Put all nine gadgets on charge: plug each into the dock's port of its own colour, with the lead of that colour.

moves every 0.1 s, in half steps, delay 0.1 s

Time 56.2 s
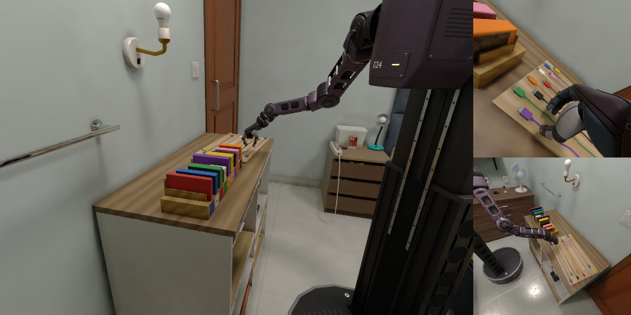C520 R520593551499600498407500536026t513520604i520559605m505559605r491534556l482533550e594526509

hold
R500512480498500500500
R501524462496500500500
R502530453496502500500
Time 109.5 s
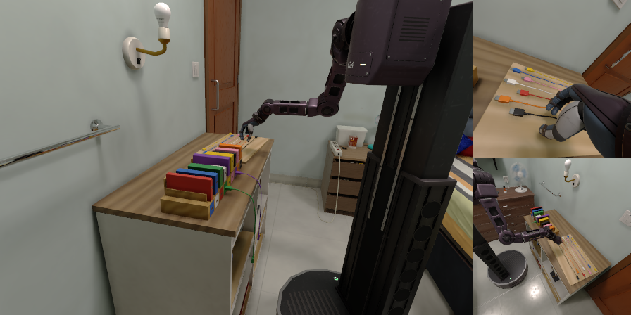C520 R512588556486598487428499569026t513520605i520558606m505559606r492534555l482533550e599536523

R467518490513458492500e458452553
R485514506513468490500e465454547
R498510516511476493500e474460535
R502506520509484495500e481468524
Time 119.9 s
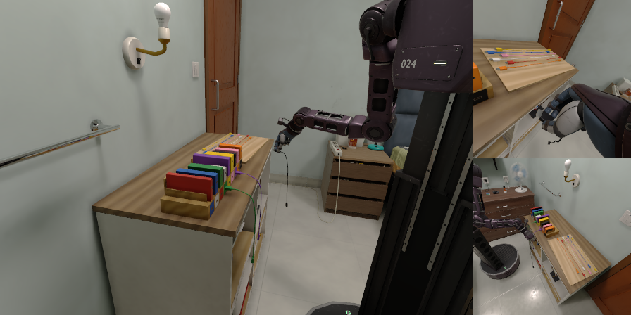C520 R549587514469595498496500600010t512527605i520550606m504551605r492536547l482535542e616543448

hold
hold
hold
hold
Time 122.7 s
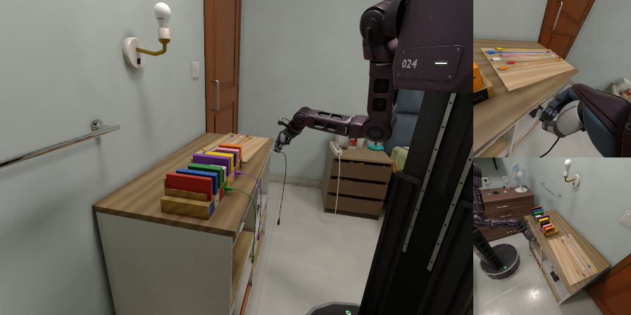C520 R549587514469595498496501600011t511528605i520550606m505552606r492536547l482535542e616543448

hold
hold
hold
R463518490499512490500
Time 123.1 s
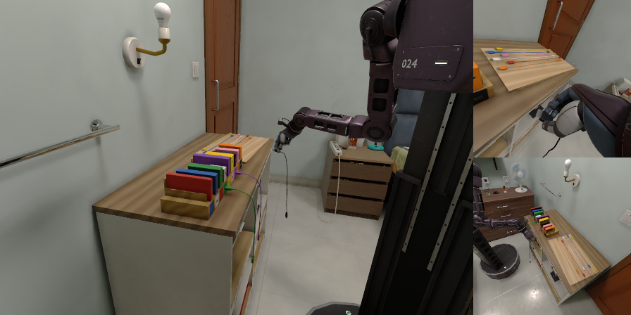C520 R549587514469595498496501600011t511528605i520550606m505552606r492536547l482535542e616543448

R425538481500524482500
R407544477499528478500
R407544477499528478500
R411542481499528478500
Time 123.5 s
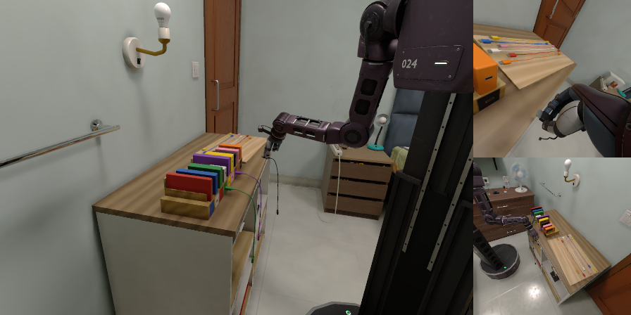C520 R534595511481598501512501599011t511528605i520550606m505552606r492536547l482535542e598548445

R415538482502526480500
R428526491500516486500
R445514499501508494500
R468504504
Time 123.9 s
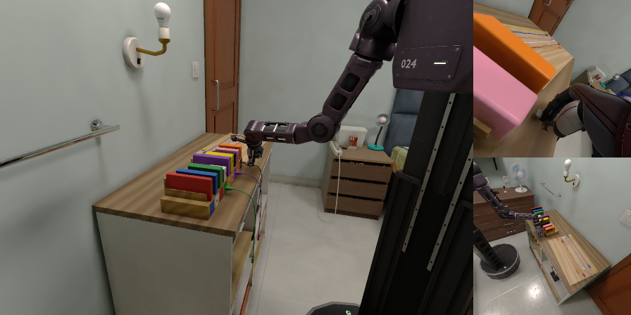C520 R518602509494600503527498596011t511528605i520550606m505552606r492536547l482535542e571545445

R486500502500500500500
hold
R500498498
hold
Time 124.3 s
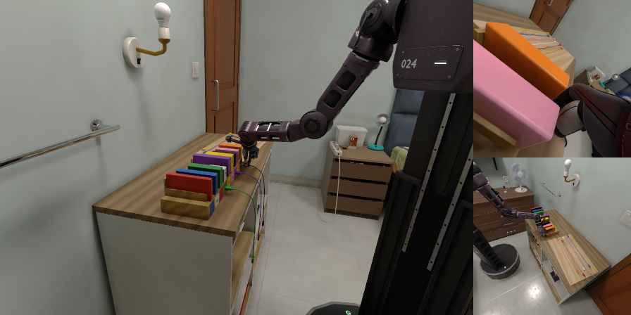C520 R514603509495600503528498596011t511528605i520550606m505551606r492536547l482535542e565543447

hold
hold
hold
hold
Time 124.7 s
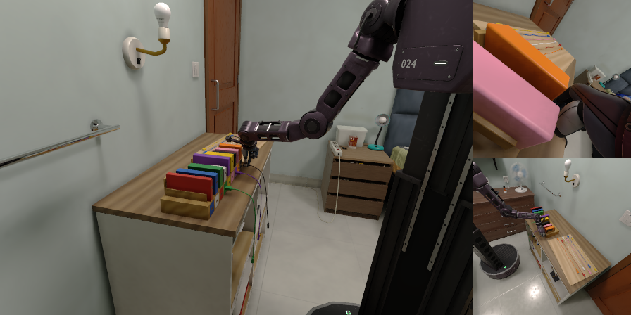C520 R514603509494600503528498596011t511528605i520550606m505552606r492536547l482535542e565542447

R502500500
Rt505523491m500490495
hold
R502498498
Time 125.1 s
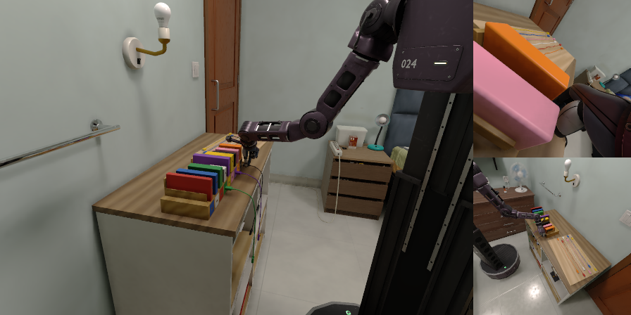C520 R514603509495600503528498596011t512528605i520550606m505551605r492536547l482535542e565542447

hold
hold
hold
hold
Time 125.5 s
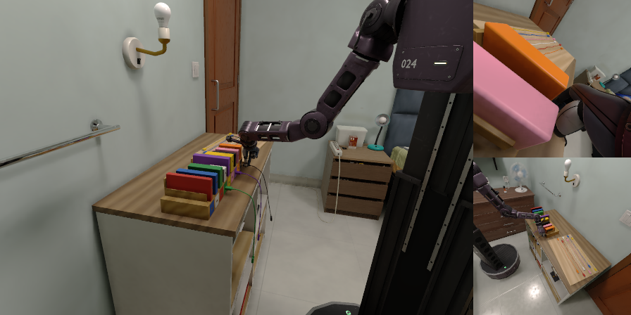C520 R515603509494600503528498596010t513527605i520550606m505551605r492536547l482535542e566543447

R498498500
R496498500
R494498501
R494498501
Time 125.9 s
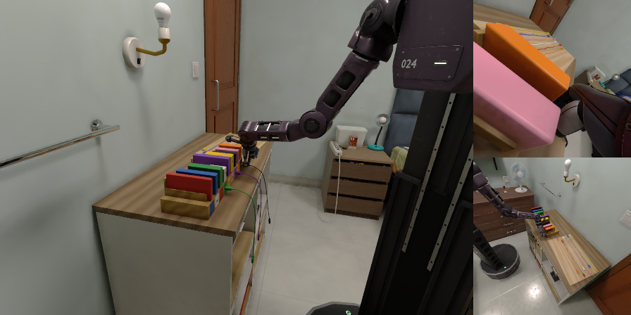C520 R514603509495600503528498596010t513527605i520550606m505551605r492536547l482535542e565542447

hold
hold
R498498500
R498496500
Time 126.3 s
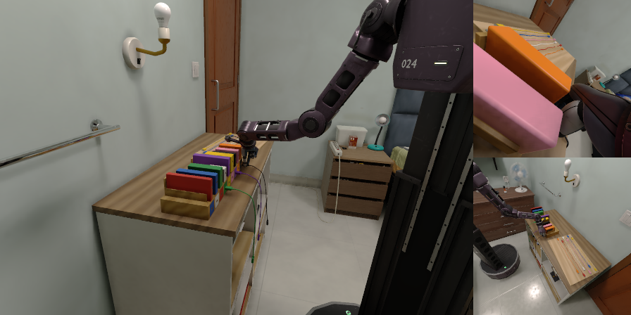C520 R514603510495600503528498596011t512527605i520550606m505551605r492536547l482535542e564542448

R498496498
R497498494
R497500492
R497502492
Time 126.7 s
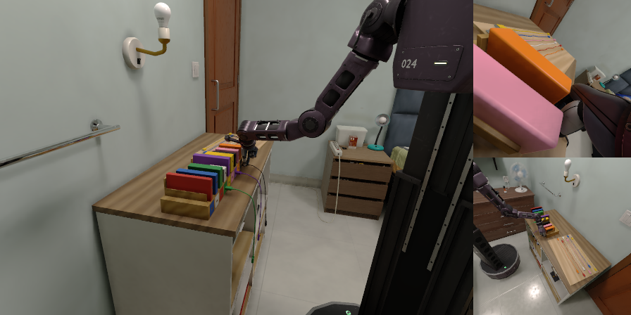C520 R513603510495600503528498596010t513527605i520550606m505551605r492536547l482535542e564542448

R500504496
R500504498t502522491m499491496
R500502502
R500500504
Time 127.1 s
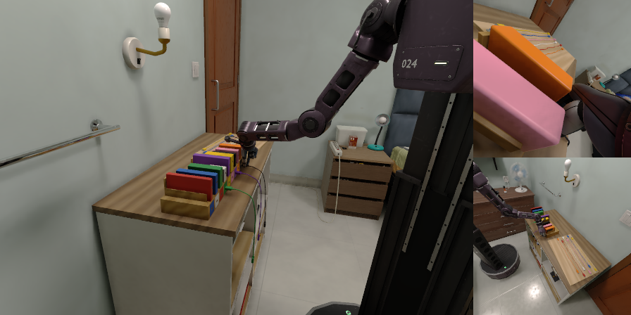C520 R513603509494600503528498596010t513528605i520551606m505551605r492536547l482535542e564542448

R500498504
R500498504
R502498502
hold
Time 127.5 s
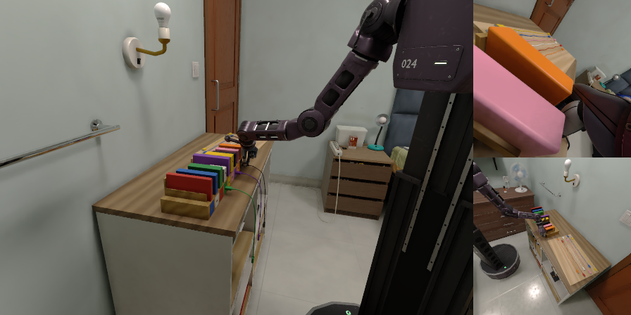C520 R513603510494600503528498596010t510527605i519549606m505551605r492536547l482535542e564541448

hold
R502498500
hold
Rt506524491
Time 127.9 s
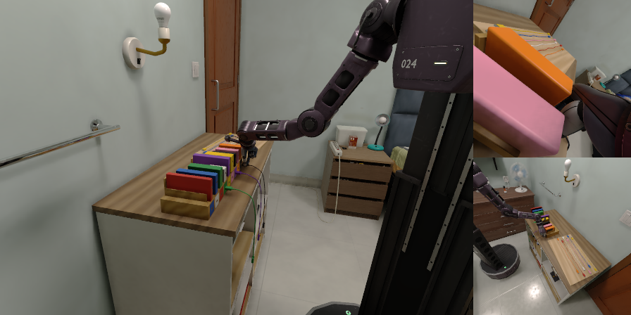C520 R513603510494600503528498596011t511527605i520549606m505551605r492536547l482535542e564541448

R502498498t507530486i498485494m500487494
R499498494t507531486
R495500493
R491500493
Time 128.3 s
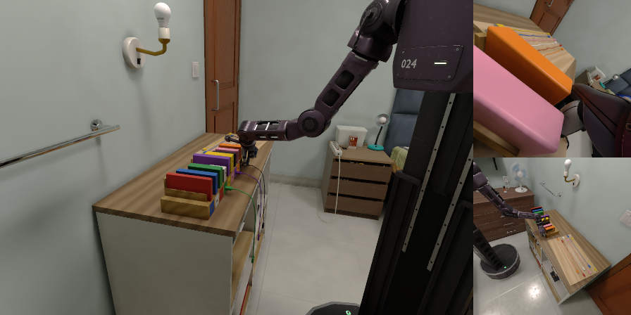C520 R513603510495600503528498596010t512528605i522549606m506551605r492536547l482535542e564542448

R487498495m498486493
R481498496500500500500
R479500496
R479500496
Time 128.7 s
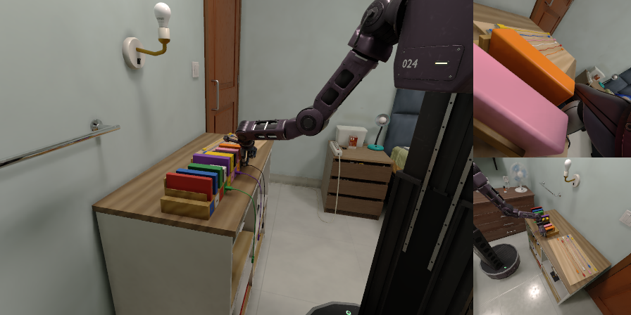C520 R512603510495600503529498596010t511528605i522550606m505552605r492536547l482535542e561540449

R481498496
Rt508530486i496484493
hold
hold
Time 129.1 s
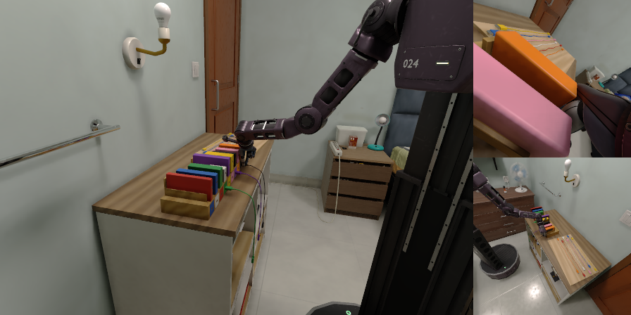C520 R512603510496600503529498596010t511528605i522550606m505552605r492536547l482535542e560540449

R493500495t505520492i497489496m500491496
R499500492t501505499i499497499m500498499
R501500494t499499500i500501500m500502500
R499496494t499496500i500503500m499504500
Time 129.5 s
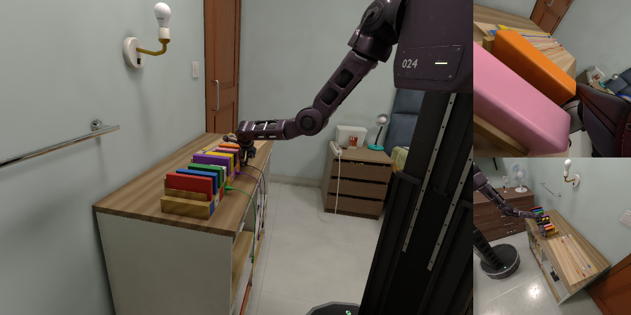C520 R512603510495600504529498596013t512527605i522552606m505553606r492536547l482535542e562541448

R501486494500498500500t499493500i500507500m500506500r500500501l500500501
R507472495500494502500t500492499i500508498m500508499r500498503l500499503
R520466496500486504500t501495499i499507498m500505499r500497504l501498505
R530468498498476504500t501498500i498503499m500501500r500499504l500499503e565520502
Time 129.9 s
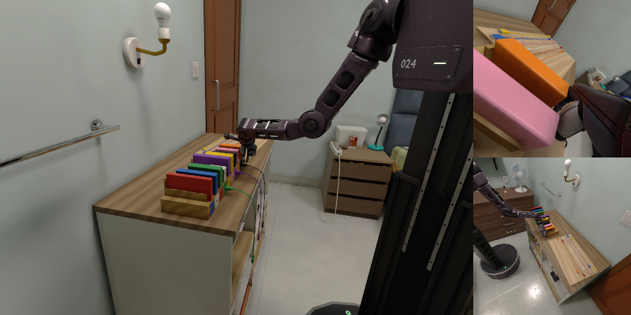C520 R513599509494600503525498597026t512521605i522558605m505560605r492535549l481535544e564542447

R536470500498468504500i498499500m500498500r500500502l501499504
R538470501499464506500r500500502l500499503
R538470499499464508500
R538470499499464508500r500500502
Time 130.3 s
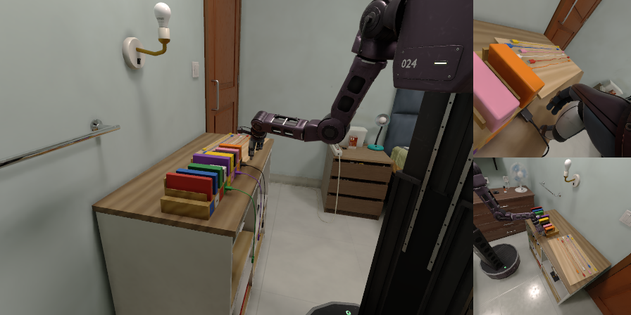C520 R520593509489599500502500600027t512520605i520559605m505559605r492534552l482533549e580546448

R538470499499464506500r500500502l501500501
R538472499499464506500
R536472502499466506500r500500502
R534472502499468506500
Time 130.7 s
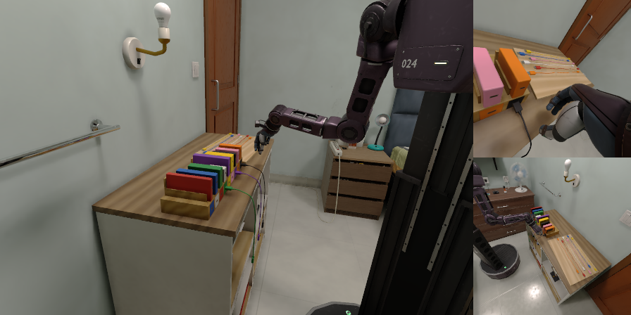C520 R528586509485599496475500597026t512520605i520559605m505559605r492534554l482533550e597546451

R522480499500480504500
R508492497500492502500
hold
hold
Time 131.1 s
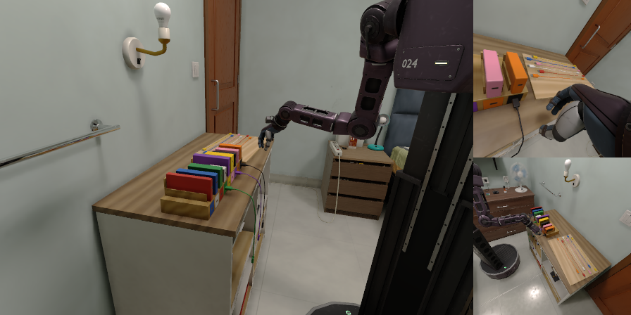C520 R532583510483598494463499593026t512520605i520559605m505559605r492534556l482533550e606543454

hold
hold
R498500498
hold
hold
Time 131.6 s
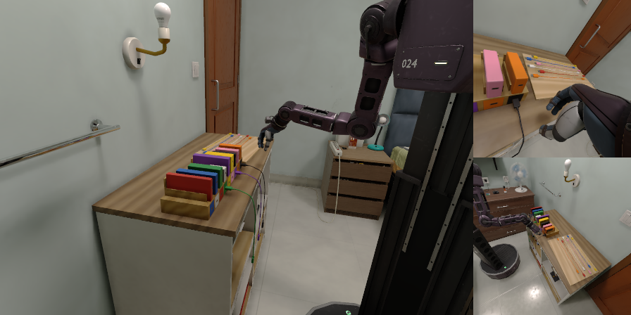C520 R532583510483598494463499593026t512520605i520559605m505559605r492534556l482533550e606543455

hold
B501497498
B502488491
B505476482
B507465473
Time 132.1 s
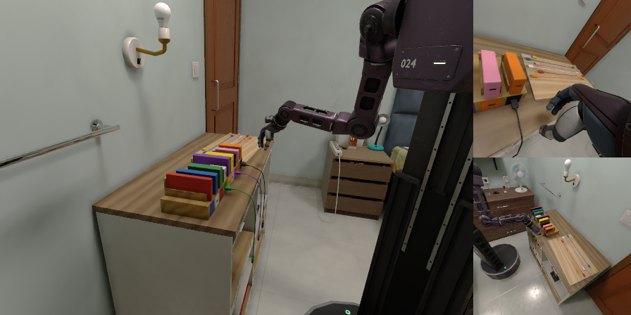C520 R533583511483598494464499593026t512520605i520559605m505559605r492534556l482533550e606543457

B509457467
B509451462
B510449460
B509450462
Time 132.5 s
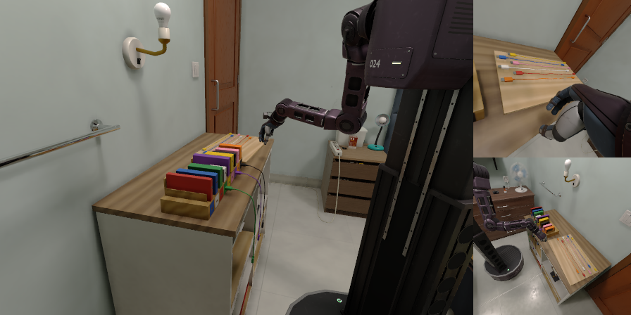C520 R536583537482598496473499596026t512520605i520559605m505559605r492534556l482533550e603543474

B509454465
B507463471
B505474479
B503485488
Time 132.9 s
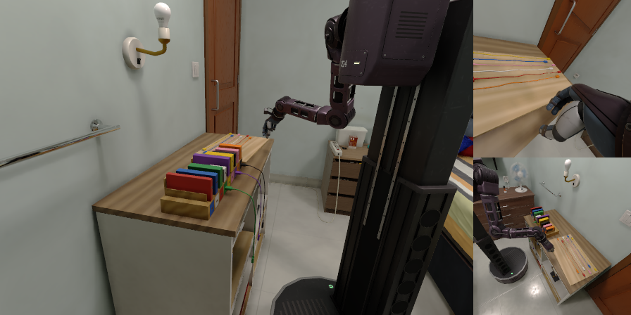C520 R542584563482598497484500599026t512520605i520559605m505559605r492534556l482533550e603543493

hold
hold
hold
hold
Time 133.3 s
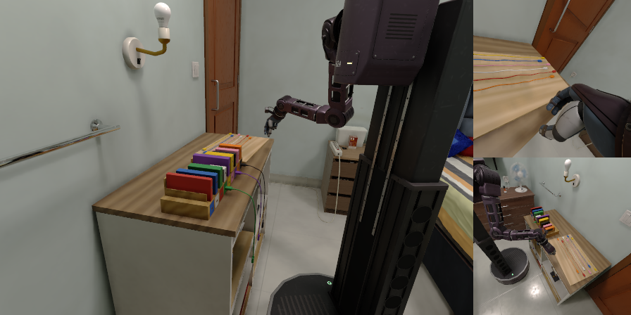C520 R544583567482598498486500599026t512520605i520559605m505559605r492534556l482533550e603543497

hold
hold
hold
hold
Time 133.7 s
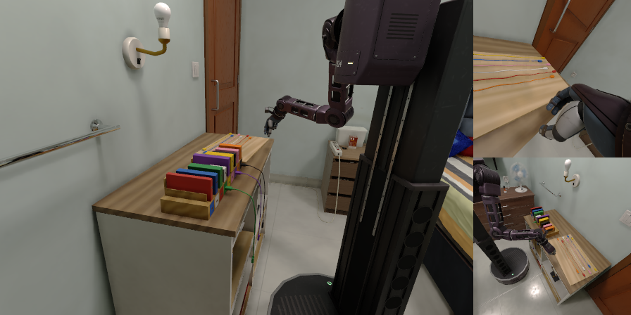C520 R544583568482598498486500599026t512520605i520559605m505559605r492534556l482533550e603543497

hold
hold
R496500498500498500500
R477502493500492500500
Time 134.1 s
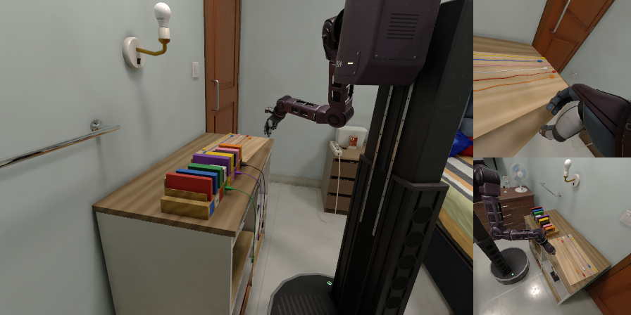C520 R544583568482598498485500599026t512520605i520559605m505559605r492534556l482533550e603543497

R441506481498478502500
R401510466497464504500
R373514453497450504500e457492544
R358514439498440502500e452484554
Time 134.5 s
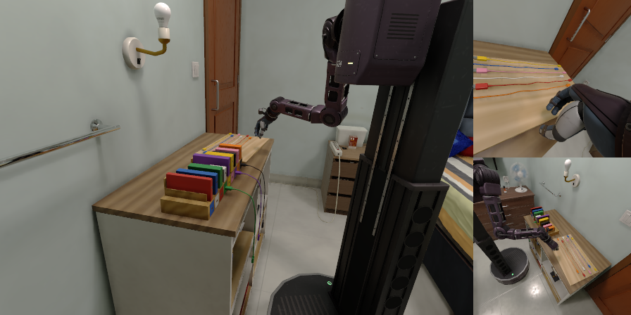C520 R528585562481598492466501594026t512520605i520559605m505559605r492534556l482533550e599543500

R358514429500434502500e442478557
R370514425504430502500e439472558
R389516433508432499500e439466560
R417516450511440495500e442462557
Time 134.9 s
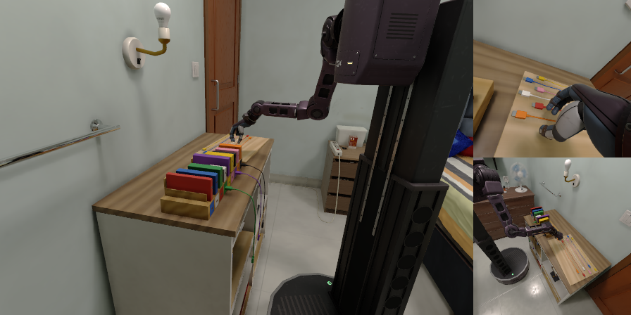C520 R500589548486598486426499567026t512520605i520559605m505559605r492534556l482533550e587539511

R442516469513448492500e448458553
R464516488513456492500e455458546
R480512502513466492500e466462538
R491506511513476494500e476468531
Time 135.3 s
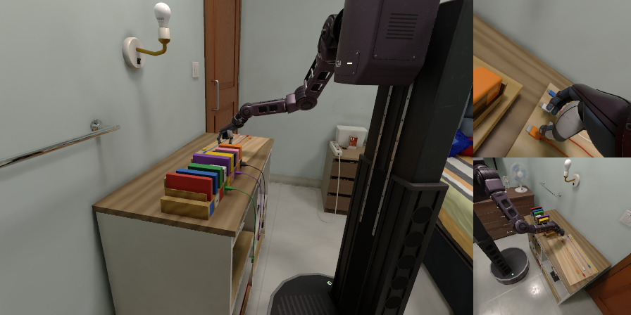C520 R489593543496600493407499536026t512520605i520559605m505559605r492534556l482533550e576531522

R497504512510486497500e484476520
R501500506504492498500
hold
R500498498
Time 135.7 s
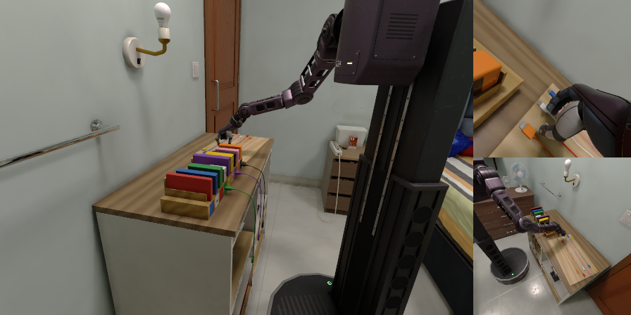C520 R488594545500600498404500526026t512520605i520559605m505559605r492534556l482533550e572526527

hold
hold
R517516490498512502500t500504499
R530532484494524503500t501510498i500497500m500497499r500500499l500500499
R525536489496518500500t500505499i500499500m500499500l499500500
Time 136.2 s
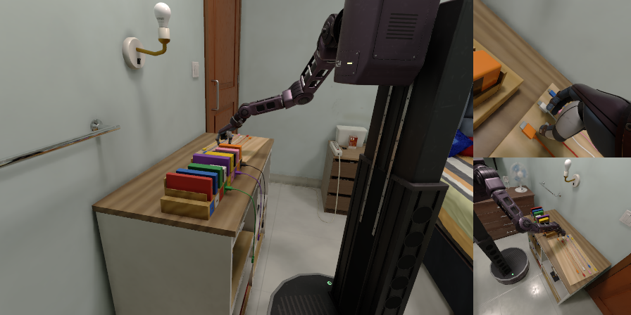C520 R489595545499600497404500530026t512520605i520559605m505559605r492534556l482533550e573527526

R509530495t501510498i500496500m500495499r500500498l500500498
R500526498t500495501i500501500m500501501r500500501l500500501
R498522498
R500516498l500500501
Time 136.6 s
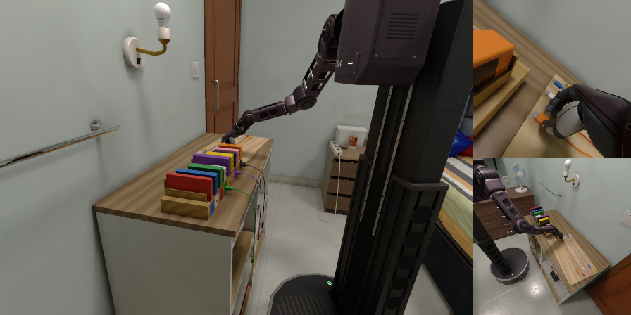C520 R492602543499600495407500537014t513529603i520556605m505555604r492534554l482533549e574531522

R502510498
hold
R500502498
hold
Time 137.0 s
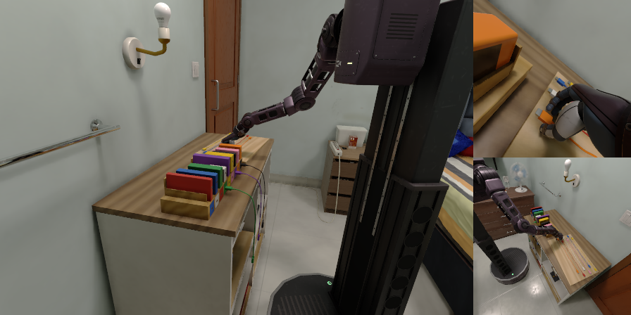C520 R492605544499600496407500537023t513521604i520558605m505557605r492534556l482533550e572531521

hold
Rt500505500i500496500m500496500
hold
R502500496t500505500
Rt500505500i500496500m500495500
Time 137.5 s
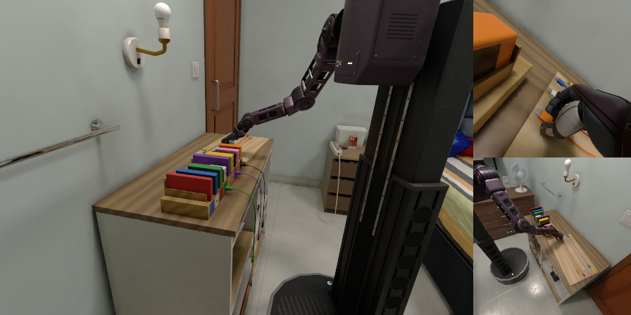C520 R492605544498600496407500537017t513525605i520555605m505556605r492534556l482533550e572531521

Rt500504500i500496500m500495500
Rt500502500m500495500
Rt500499500i500501500m500497500
Rt500506498i500498499m500497499r500500499
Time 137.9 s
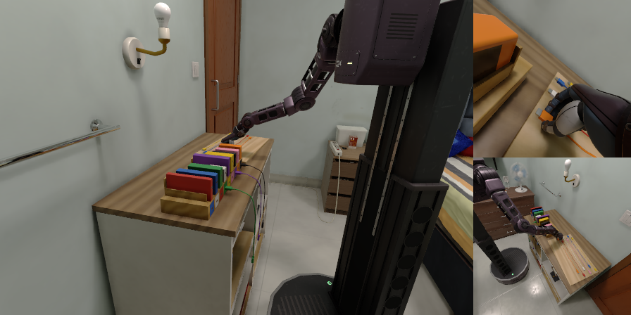C520 R492605544498600496407500537014t513526605i520553605m505553606r492534556l482533550e573531521

Rt501512496i499496499m500496498r500500497l500500498
Rt501516495i499493498m500494497l501500498
Rt501514496m500493497
Rr500500498l501501498
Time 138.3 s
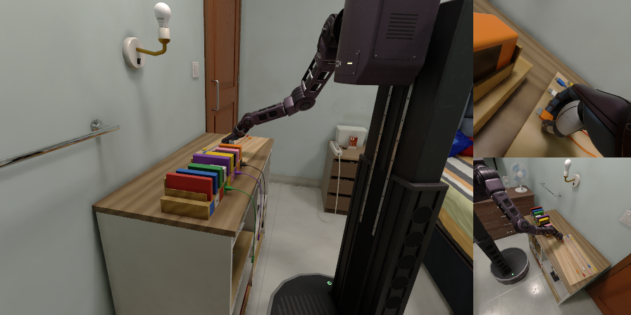C520 R492605543499600496407500537012t513529604i520553605m505553605r492534553l482533548e573531521

Rt501512496i499493498r500500498
Rr500500498l500500498
hold
Rr500500498l500500498
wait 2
R500488498t502518493i499490497m499490496r500501498l500501498
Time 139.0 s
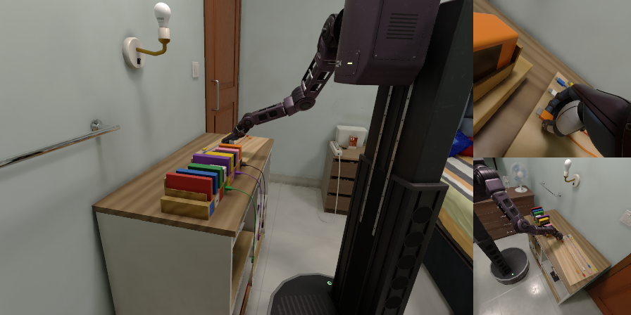C520 R492605543499600496407500537011t513529604i520553605m506553605r492534550l482534545e573531521

R502468500498502502500t503519492
R505438509499506510500t503520492i498489496m499489496
R510412519500512518500r500501499l500501499
R518398528499518526500
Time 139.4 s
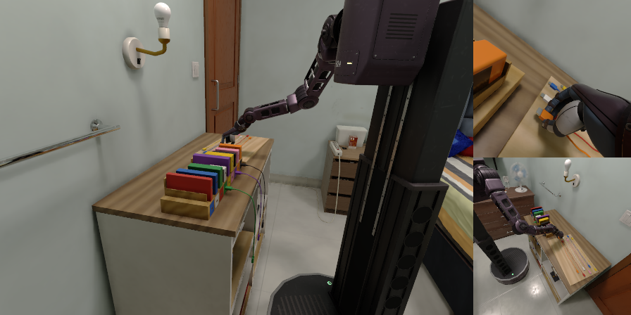C520 R493596545494600495408496540011t513529604i520553605m505553605r492535548l482535543e577530524

R520388536498522534500
R523384542499526538500
R523386542499528540500
R521388542499528540500
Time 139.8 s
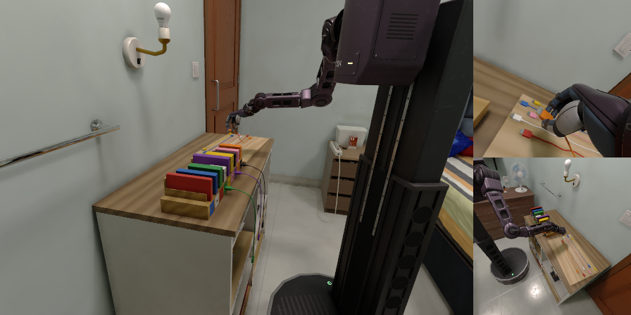C520 R497572553468595497420475555011t513529604i519552605m505552605r492536547l482535543e592527525

R521388544501526540500
R524390547501526538500
R524390549499528538500
R524392549499526538500
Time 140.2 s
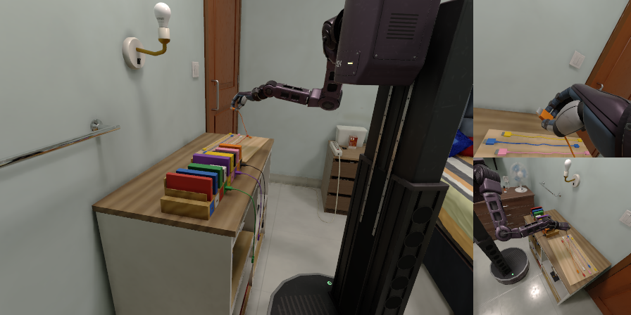C520 R501547564443582506443455569011t513529604i519552605m505552605r492536547l482535543e601530520

R528394549498526536500
R544398545495524529500t501520492r499501499
R559402539495522523500
R578420529492522515500
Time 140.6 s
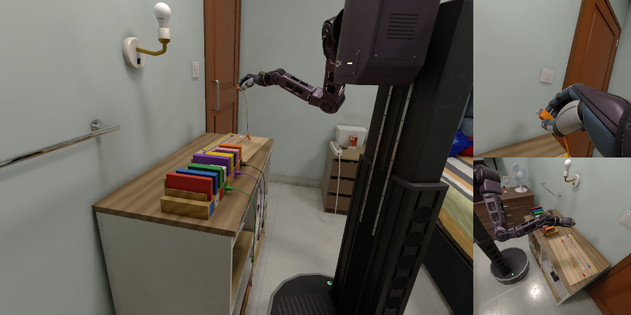C520 R509524575427567516468447578011t513529604i519552605m505552605r492536547l482535543e601533517

R593438519487520510500
R604460508484518502500
R606482495481516494500
R608492491478516489500
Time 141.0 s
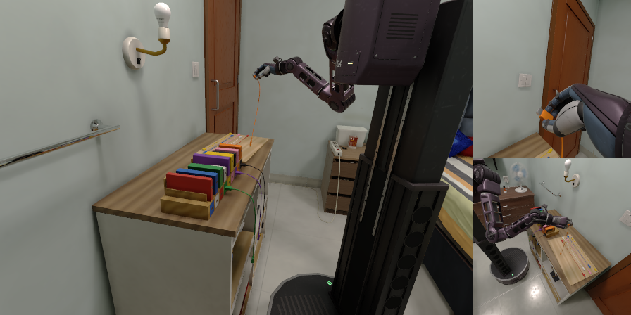C520 R529513578426565520483454587011t513529604i519552605m505552605r491536547l482535543e610531515

R607498489476514483500e577460487
R601502490474512481500
R594506491471510479500
R575524491473512479500
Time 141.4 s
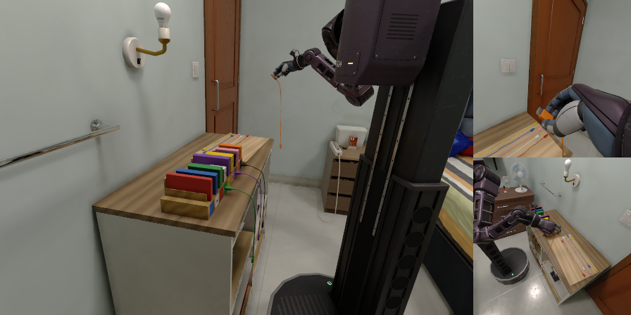C520 R553512577436576514488472595011t513529604i519552605m505552605r491536547l482535543e626524511

R555548491476512481500
R529578492478512483500
R511602493482512482500
R501616490486512484500
